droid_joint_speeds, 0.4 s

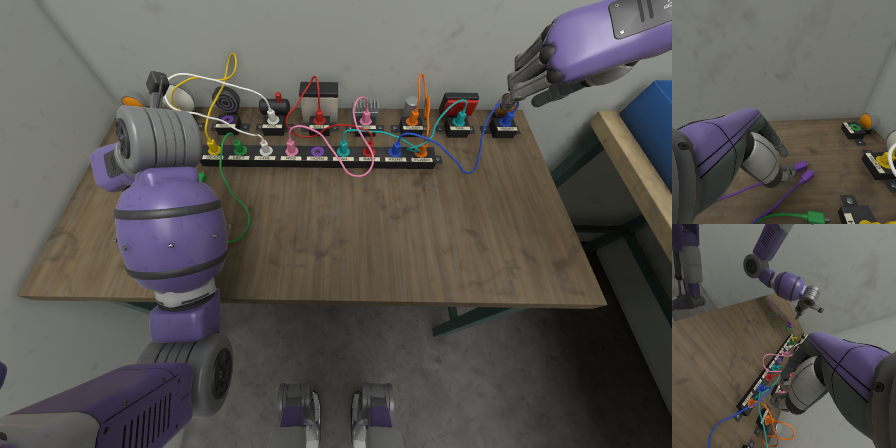R joints 113 78 -76 114 117 -64 -74, 457 -238 248, 41 4 -91, -14 99 -1, 14, tips 15 27 124, 15 68 126, 6 43 74, -10 40 66. L joints 37 -1 2 121 -47 -103 89, 472 335 93, 49 15 -86, 24 -97 -4, 7, tips 15 -32 124, 15 -63 125, 6 -44 74, -10 -40 66. Torso joints 421. Base. Head 0 62. Camera 155 0 483, 47 0 -88, 0 -100 0

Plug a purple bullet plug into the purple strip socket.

[0.00, 0.00, 0.00, 0.00, 0.00, 0.00, 0.00, 0.86, 0.000, 0.000, 0.000, 0.000, 0.000, 0.000, 0.000, 0.000, 0.000, 0.000, 0.000, 0.000, -0.19, 0.07, 0.01, -0.22, 0.10, 0.22, 0.55, 0.90, 0.000, 0.000, 0.000, 0.000, 0.000, 0.000, 0.000, 0.000, 0.000, 0.000, 0.000, 0.000, 0.000, 0.000, 0.000, 0.000, 0.00, 0.00]
